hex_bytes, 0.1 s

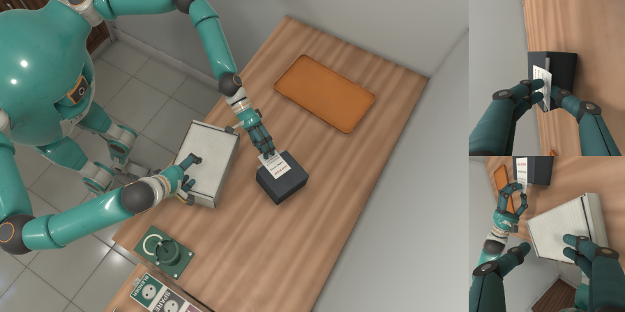R -126 930 401, 40 71 57, -44 70 -56, 50, tips 0 -34 146, 12 32 147, -12 33 147. L 86 1020 500, 47 47 -75, -27 88 39, 6, tips 0 11 146, 12 -12 147, -12 -12 147. Base. Camera 1904, -1 90 43, 100 1 0

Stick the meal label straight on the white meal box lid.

8008008008008008009B18008008008008008008008008008017FA7FD800800800FFF8007E6801800818801800814801800800800
